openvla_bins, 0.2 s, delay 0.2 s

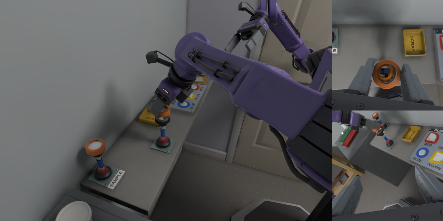R 266 -231 784, -61 77 -19, -43 -12 89, 94. L -16 -13 629, -39 54 74, 56 -50 66, 48. Base. Camera 518, -1 -80 -59

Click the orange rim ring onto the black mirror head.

128 128 128 128 128 128 255 128 132 130 128 128 128 102 128 128 128
